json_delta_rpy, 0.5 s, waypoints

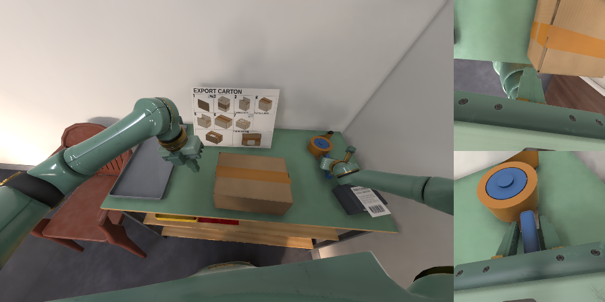R 516 -556 31, 74 -34 -58, -40 -92 3, 36. L 410 58 223, -5 -25 -97, -22 -94 26, 0. Base. Head -7 50. Camera 129 -10 632, 64 -8 -77, -12 -99 0

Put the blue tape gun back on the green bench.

{"right": {"position": {"x": 2.5, "y": 2.1, "z": -5.9}, "rotation": {"roll": 6.8, "pitch": 14.0, "yaw": 0.3}}, "left": {"position": {"x": -0.2, "y": 0.2, "z": 0.2}}, "base": {"forward": 0.0, "left": -0.2, "turn_left": 0.0}, "head": {"pan": 0.1, "tilt": 0.0}}
